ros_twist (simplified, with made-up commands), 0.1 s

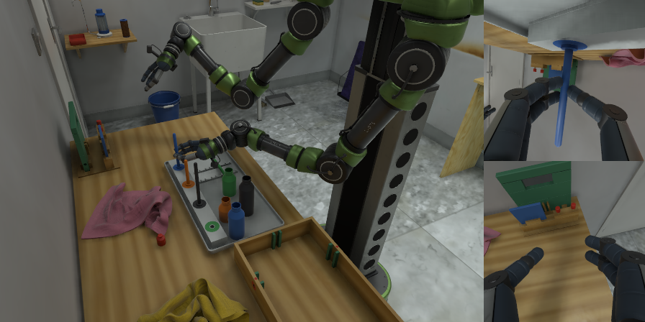R 574 -561 247, 69 -12 -71, -17 -99 0, 56, tips 0 -37 145, 12 36 147, -12 36 147. L 556 -263 93, 75 -59 -29, 61 79 -3, 4, tips 0 11 144, 12 -10 146, -12 -10 146. Base. Camera 790 755 786, -35 -74 -58, -90 43 0

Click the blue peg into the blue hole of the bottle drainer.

right_twist: {linear: {x: 0.000, y: 0.000, z: 0.000}, angular: {x: 0.00, y: 0.00, z: 0.00}}
right_gripper: {position: 0.057}
right_thumb: {thumb_x: 0.000, thumb_y: 0.000, thumb_z: 0.000}
right_index: {index_x: 0.000, index_y: 0.000, index_z: 0.000}
right_middle: {middle_x: 0.000, middle_y: 0.000, middle_z: 0.000}
left_twist: {linear: {x: 0.006, y: -0.006, z: -0.015}, angular: {x: 0.04, y: -0.04, z: 0.00}}
left_gripper: {position: 0.000}
left_thumb: {thumb_x: 0.000, thumb_y: -0.020, thumb_z: -0.010}
left_index: {index_x: 0.000, index_y: 0.021, index_z: -0.010}
left_middle: {middle_x: 0.000, middle_y: 0.030, middle_z: -0.010}
cmd_vel: {linear: {x: 0.000, y: 0.000}, angular: {z: 0.00}}
